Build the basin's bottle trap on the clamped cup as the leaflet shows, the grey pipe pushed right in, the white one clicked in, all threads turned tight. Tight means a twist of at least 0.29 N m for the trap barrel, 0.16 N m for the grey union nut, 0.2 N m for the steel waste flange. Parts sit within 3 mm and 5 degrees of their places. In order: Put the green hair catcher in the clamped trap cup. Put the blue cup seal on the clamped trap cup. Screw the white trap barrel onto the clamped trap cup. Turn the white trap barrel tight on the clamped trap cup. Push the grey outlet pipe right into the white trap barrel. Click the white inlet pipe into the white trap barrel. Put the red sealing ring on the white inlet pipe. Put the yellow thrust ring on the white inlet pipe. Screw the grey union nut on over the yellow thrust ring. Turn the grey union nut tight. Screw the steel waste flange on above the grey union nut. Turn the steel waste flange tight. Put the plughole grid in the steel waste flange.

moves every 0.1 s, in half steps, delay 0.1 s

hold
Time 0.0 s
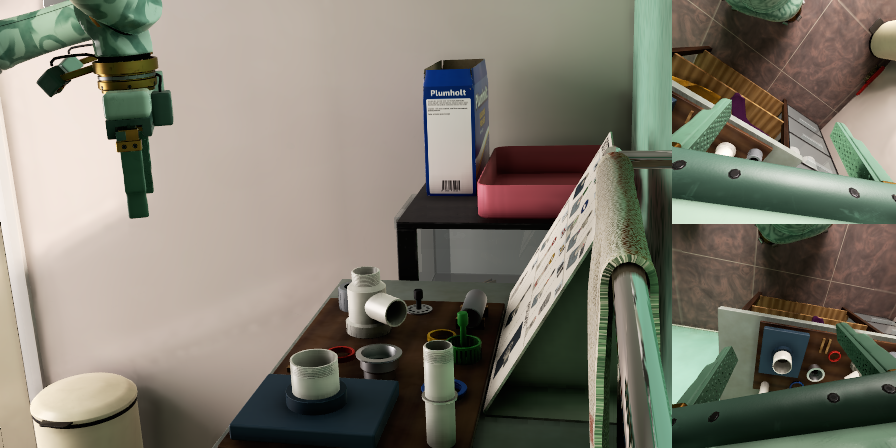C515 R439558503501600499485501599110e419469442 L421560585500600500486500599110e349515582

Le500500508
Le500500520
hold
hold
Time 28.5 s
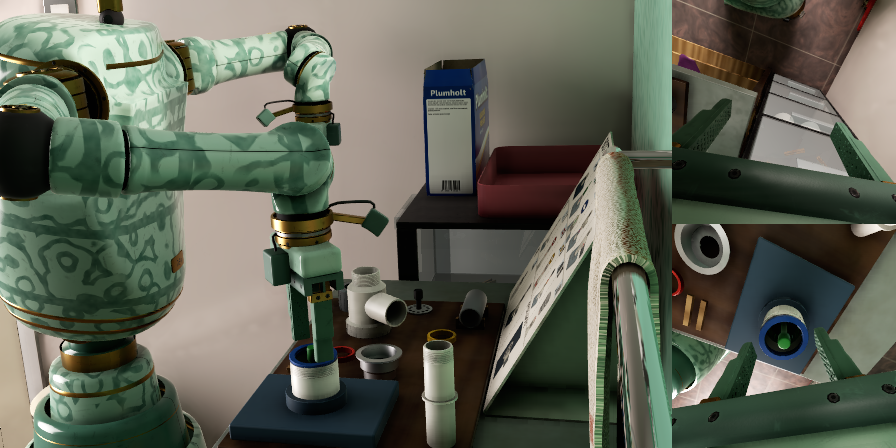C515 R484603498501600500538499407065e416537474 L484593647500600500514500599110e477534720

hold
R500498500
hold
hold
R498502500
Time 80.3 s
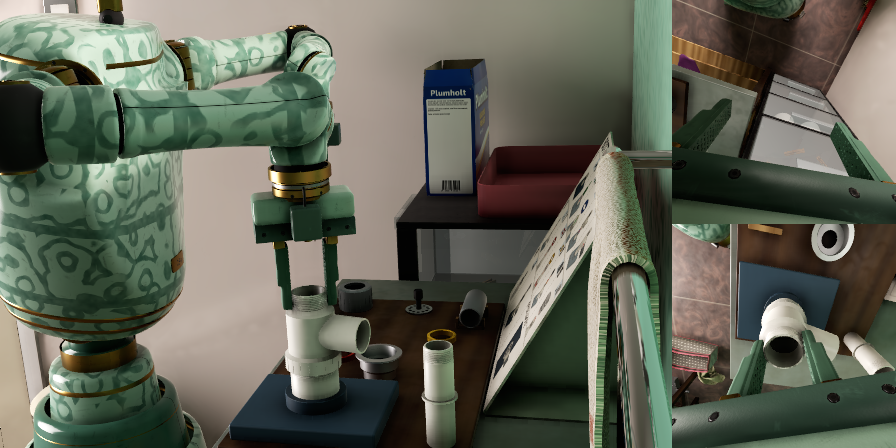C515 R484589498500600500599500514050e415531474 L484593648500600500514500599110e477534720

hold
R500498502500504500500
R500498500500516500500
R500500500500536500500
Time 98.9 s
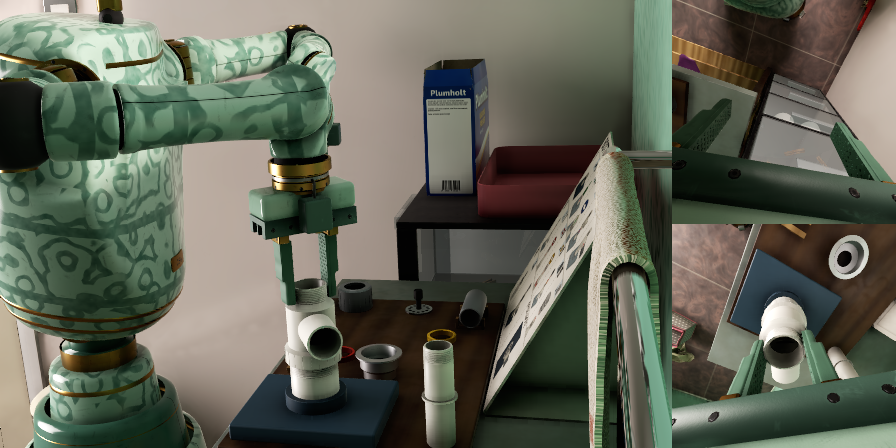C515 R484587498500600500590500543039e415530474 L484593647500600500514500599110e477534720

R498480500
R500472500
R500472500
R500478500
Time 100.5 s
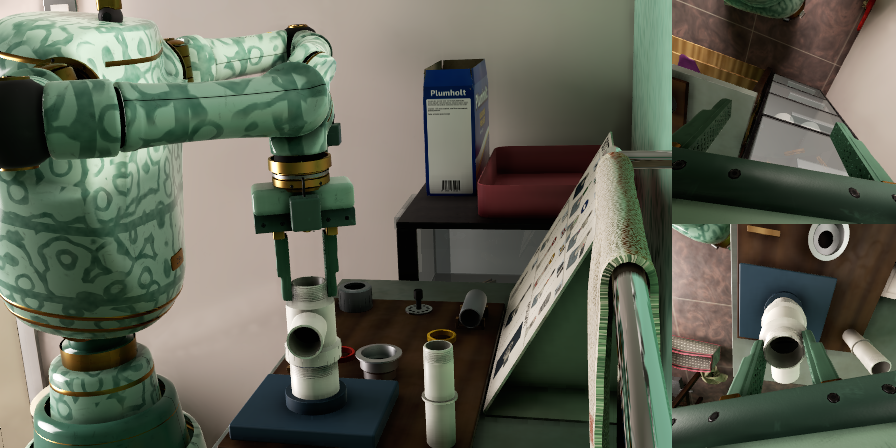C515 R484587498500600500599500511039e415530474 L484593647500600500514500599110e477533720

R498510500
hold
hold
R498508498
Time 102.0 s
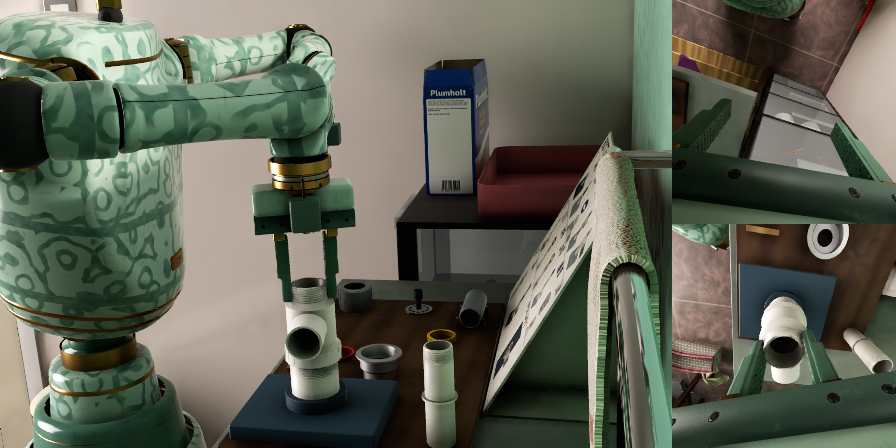C515 R484587498500600500599500510039e415530474 L484593647500600500514500599110e477533720

R498508500
R500510500
hold
R500512500498500500500
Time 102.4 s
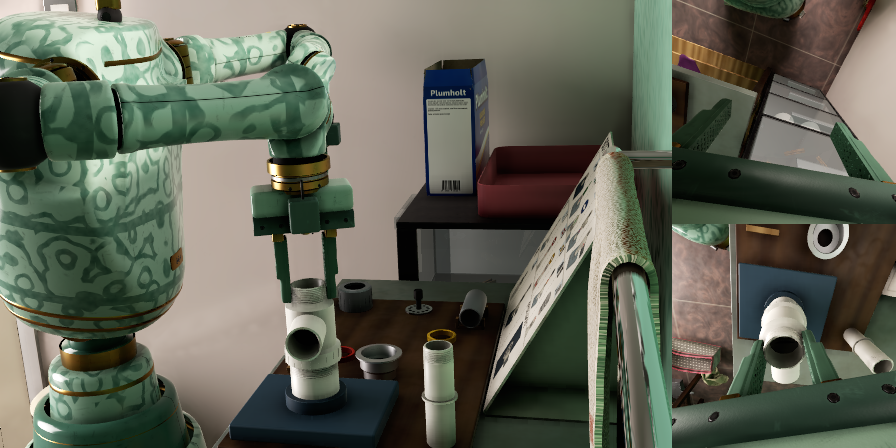C515 R484587498500600500599500510039e415530474 L484593648500600500514500599110e477533720

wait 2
R500510500
R500508500
R500504500
hold
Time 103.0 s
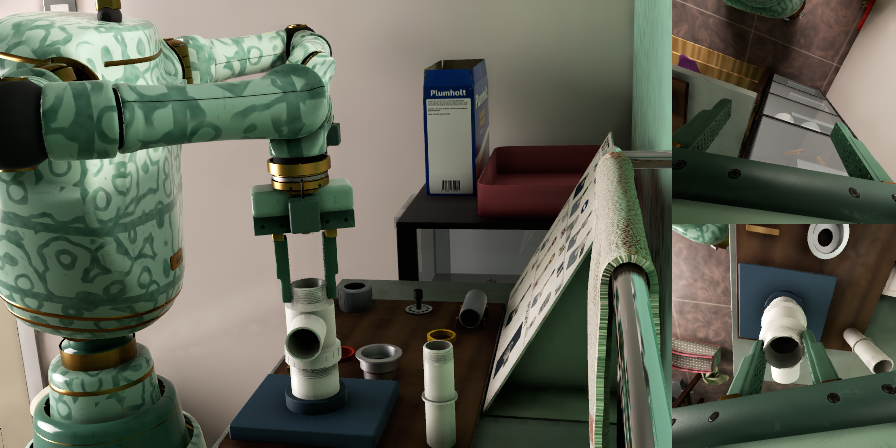C515 R484587498500600500599500510039e415530474 L484593648500600500514500599110e477533720

R498502502
hold
R500504502
hold
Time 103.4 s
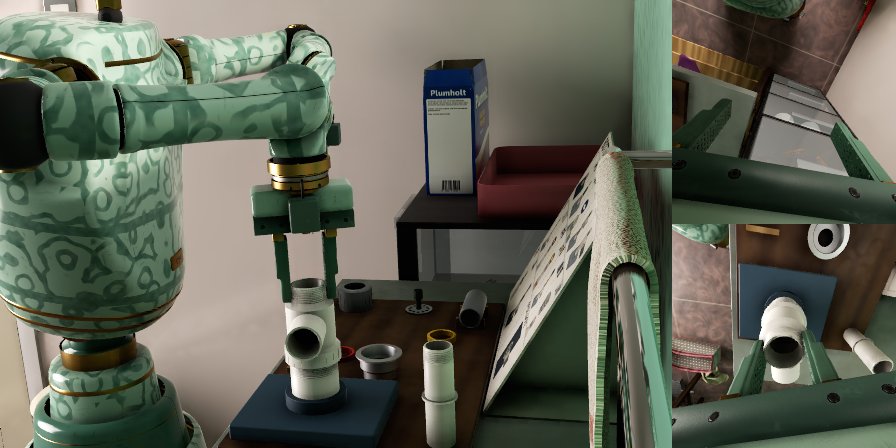C515 R484588498500600499599500510039e415530474 L484593647500600500514500599110e477533720

hold
hold
R500496502500518500500
R500498502500542500500
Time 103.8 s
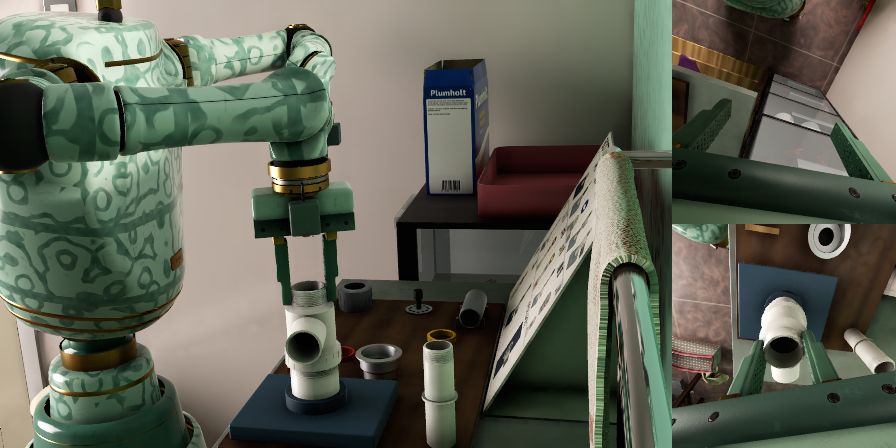C515 R484588498500600499599500510039e415530474 L484593647500600500514500599110e477533720

R500498500500572500500
R500498500500598498500
R500500498500612498500
R500500498500616498500
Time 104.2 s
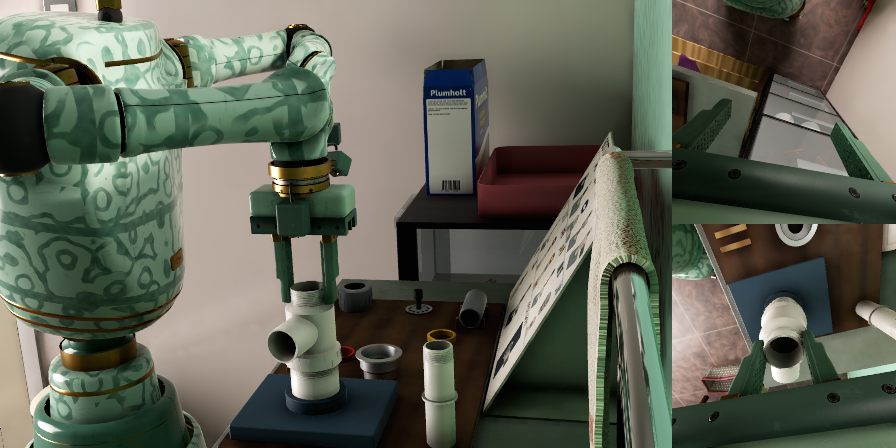C515 R484588498500600499593500462039e415531474 L484593647500600500514500599110e477533720

R500500498500616498500e498500498
R500500498500614498500
R500500498500616498500
R500500498498614498500
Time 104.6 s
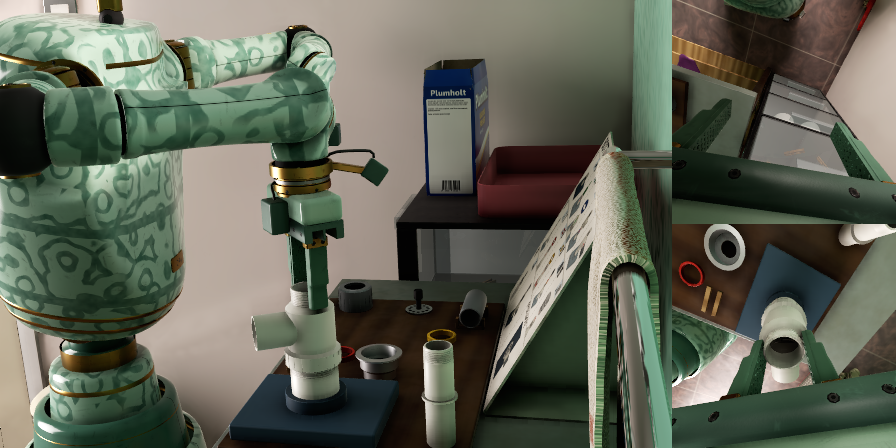C515 R484588498500600500532500405039e415532474 L484593648500600500514500599110e477534720

R500500496498618498500
R500500496498616498500
R498500496498616498500
R498500496498616498500e500500500
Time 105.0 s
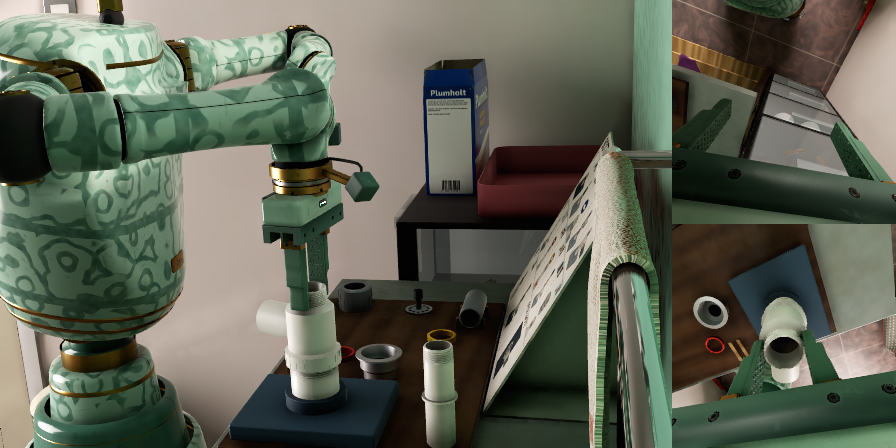C515 R484589498500600500449500414039e415533474 L484593648500600500514500599110e477534720

R498500496498616498500
R498500498498616498500
R498500498498616498500
R498500498498616500500
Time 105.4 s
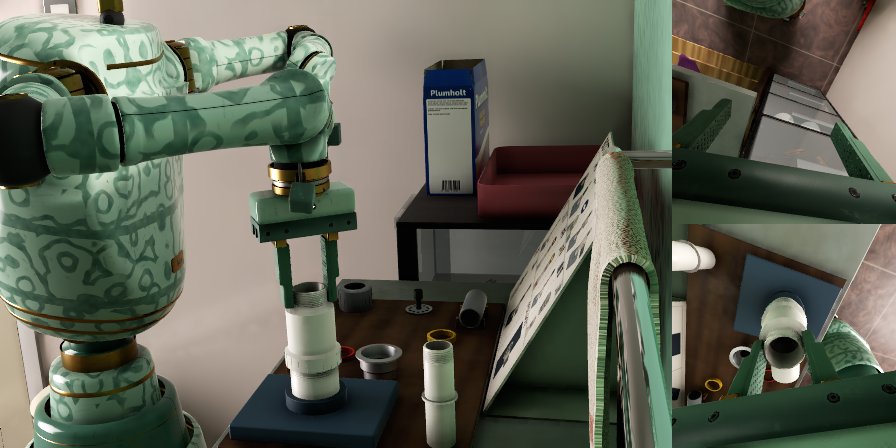C515 R484589498500600501402500482039e415534474 L484593648500600500514500599110e477534720

R498500498498614500500
R496500498498616500500
R498500498498616500500e500498500
R498500498498608500500
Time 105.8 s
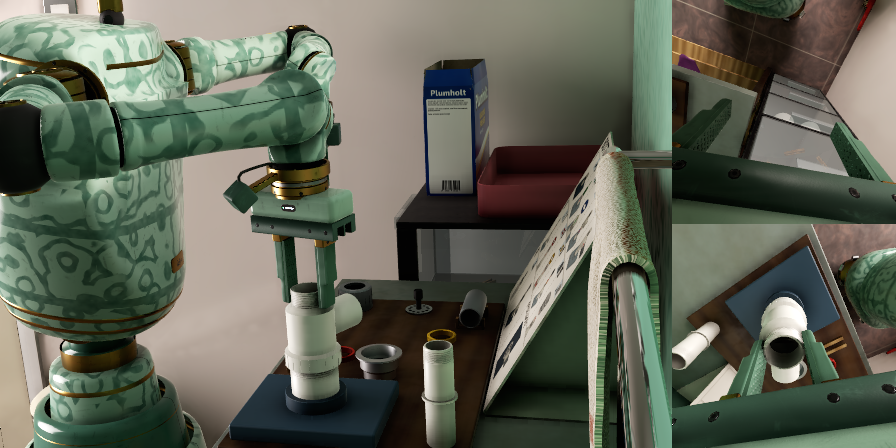C515 R484589498501600500422500563039e414536473 L484593647500600500514500599110e477534720

R498500498498584500500
R498500498498556500500
R498500498498528500500
hold
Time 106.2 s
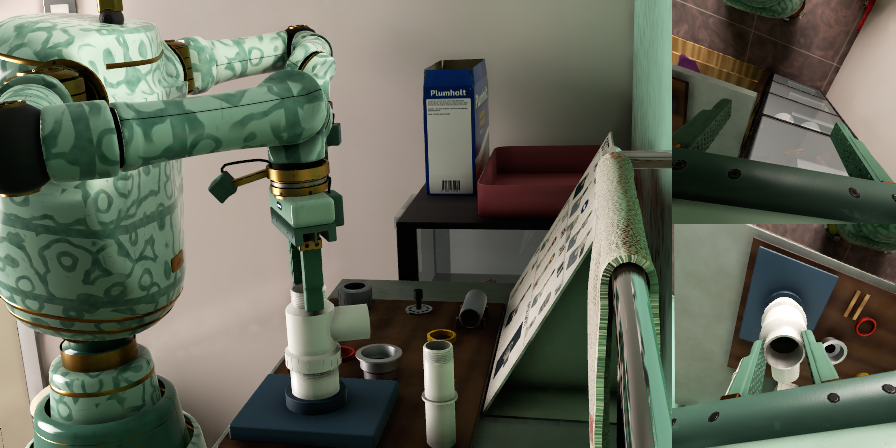C515 R483589498501600500474500597039e414536473 L484593648500600500514500599110e477534720

hold
R498500498498500502511
hold
hold
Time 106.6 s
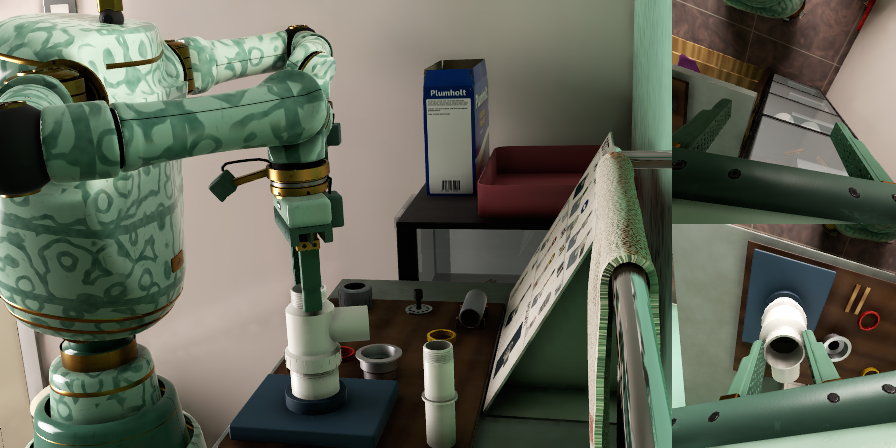C515 R483589498500600500479500598050e414536473 L484593647500600500514500599110e477534720

hold
R498498502500496500500
R498498500500482500500
R500498500500460500500
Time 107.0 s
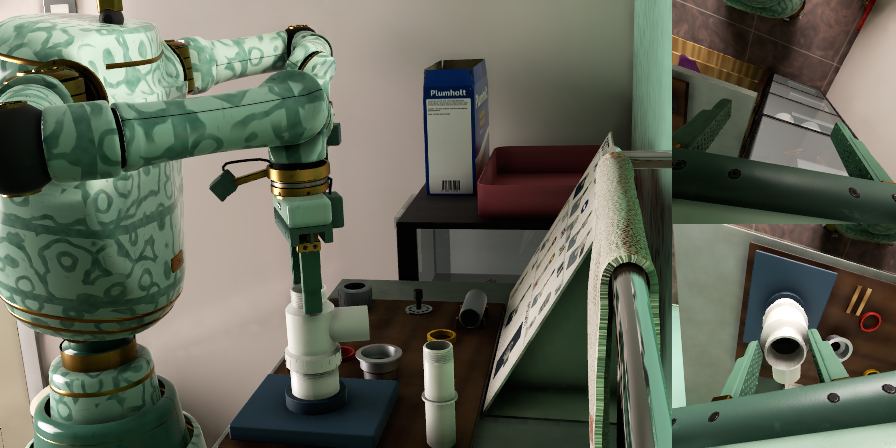C515 R483589498500600500478500597050e415536474 L484593647500600500514500599110e477534720

R500500500500428500500
R500500500500402500500
R498498500500390500500
R498498500500384500500
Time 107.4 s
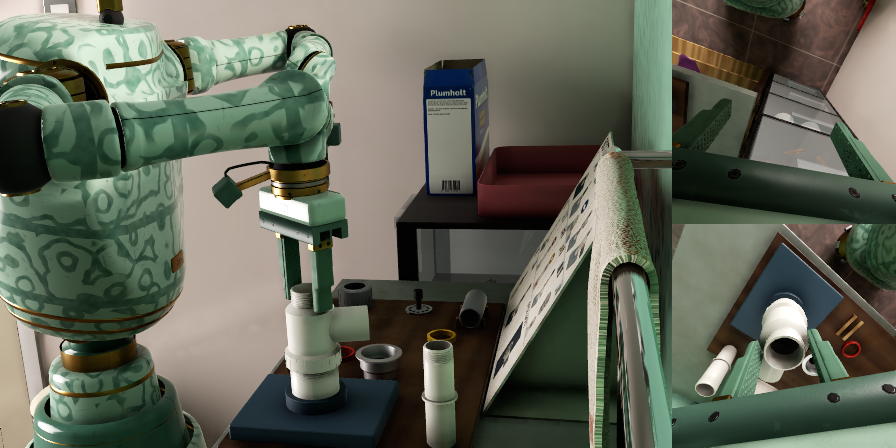C515 R483589498500600500434500575050e415536474 L484593647500600500514500599110e477534720

R500500500500382500500
R500500500500382500500e500490500
R500498500500382500500
R500498502500382500500
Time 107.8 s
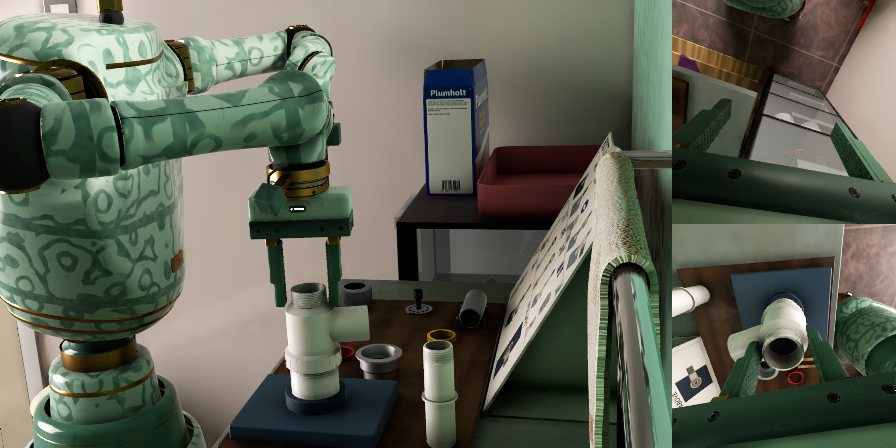C515 R483589497500600500400500499050e415535474 L484593647500600500514500599110e477534720

R500498500498384500500
R500500500498384500500
R498500500500384500500
R498498500500384500500
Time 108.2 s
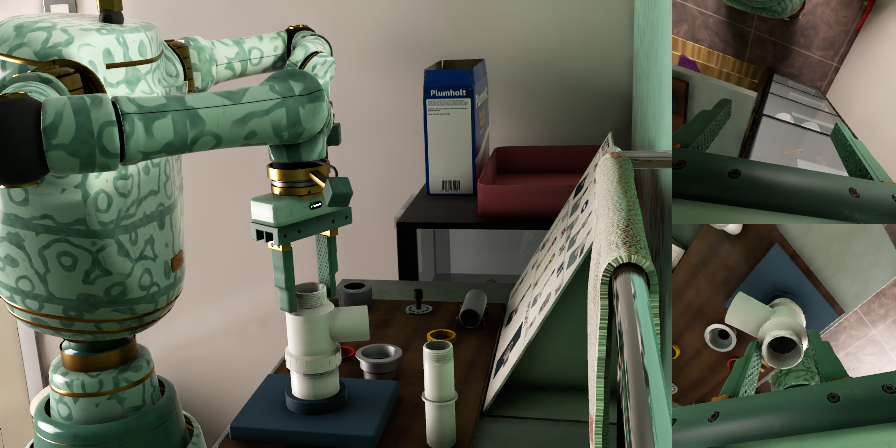C515 R483589498500600499444499417050e415534474 L484593647500600500514500599110e477534720

R500498500500382500500e500488500
R500498500500384502500
R500498502500382502500
R498500500500382500500
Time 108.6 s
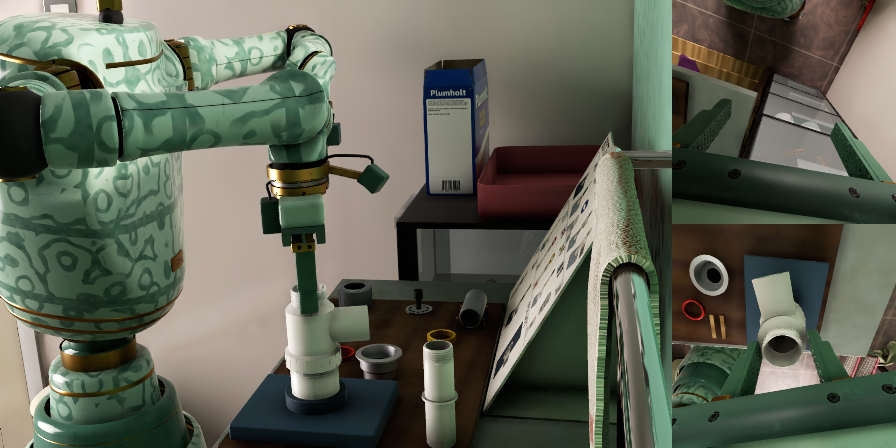C515 R483589497500600499516499401050e415532474 L484593647500600500514500599110e477534720

R500500500500384500500
R500498500500384500500
R500498500500384500500
R498498500500384500500
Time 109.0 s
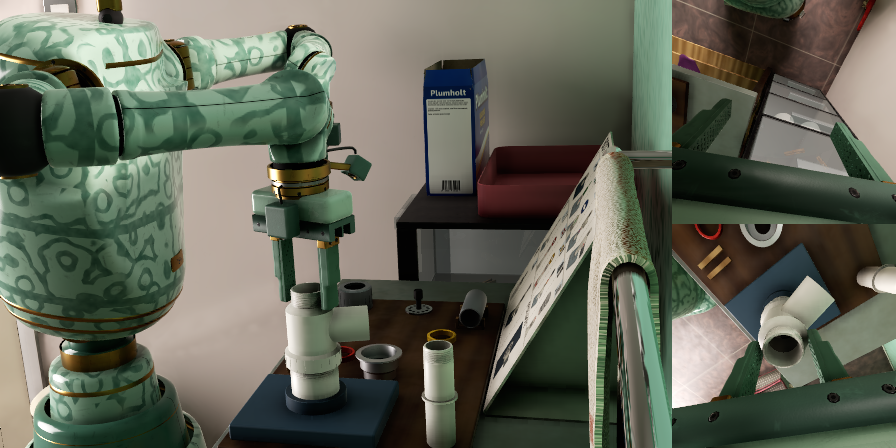C515 R484589497500600499586499449050e415531474 L484593647500600500514500599110e477534720

R498498500500382502500e502490500
R500500500500382502500
R500498500500386500500
R500498502500390500500
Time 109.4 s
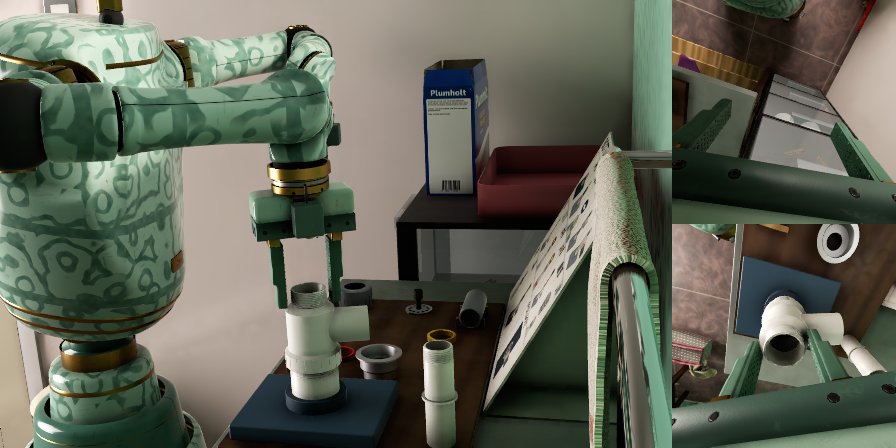C515 R484589497500600500595500532050e415530474 L484593647500600500514500599110e477534720

R498498500500414500500
R498500500500442500500
R498500500500472500500
R500500500500490500480
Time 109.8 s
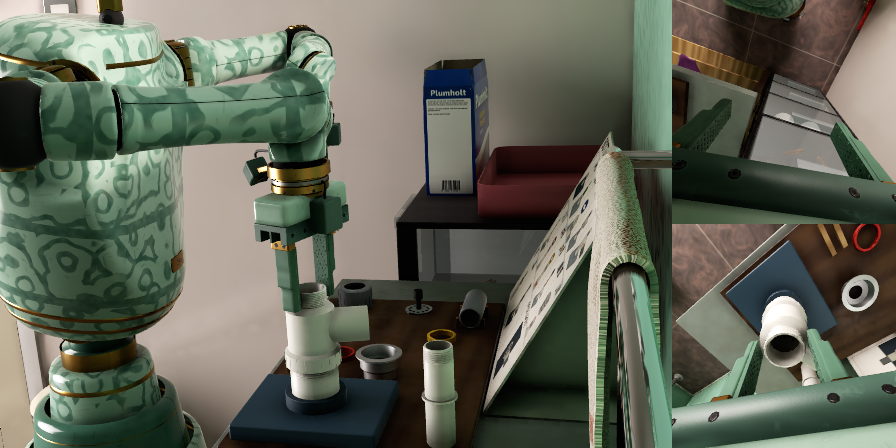C515 R484589497501600500557500582050e415530474 L484593647500600500514500599110e477534720

hold
hold
hold
R498500500500504500500
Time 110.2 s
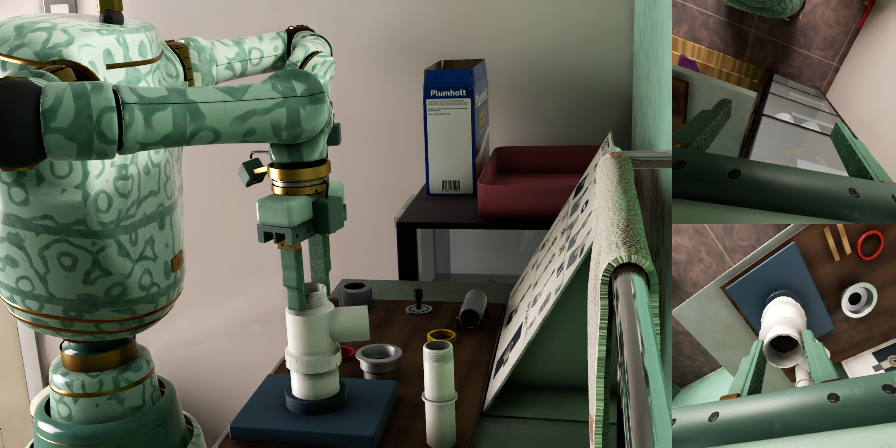C515 R484589498501600500553500585039e415530474 L484593648500600500514500599110e477534720

R498500500500520500500
R498500498500542500500
R498500498500572500500e502496500
R498500498500600500500
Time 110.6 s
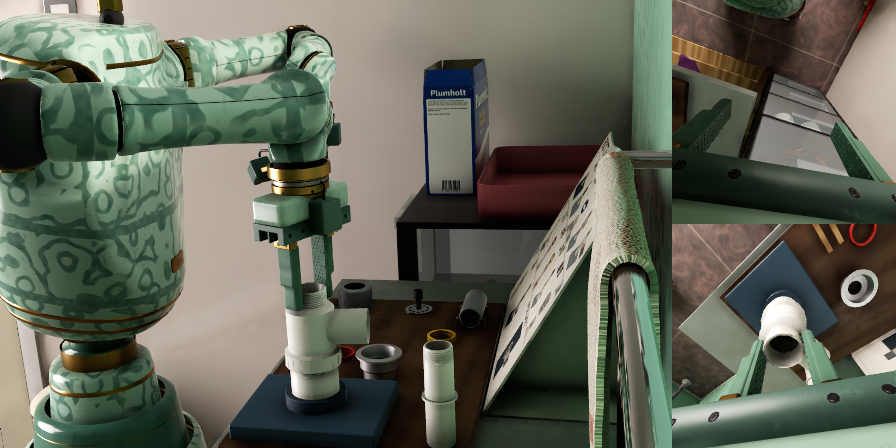C515 R484589498501600500571500571039e415530474 L484593648500600500514500599110e477534720

R498500500500612500500
R498500500500616500500
R498500498500616500500
R498500498500618500500
